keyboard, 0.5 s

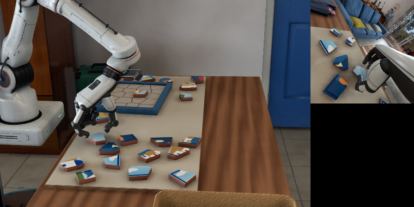R -213 655 1390, 1 100 0, -87 0 -50, 31, tips 23 30 158, 23 103 160, 9 62 105, -14 57 94, -30 56 85. Base. Camera 697, -1 37 93, 100 3 0

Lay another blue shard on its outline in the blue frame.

> d1 f15 w2
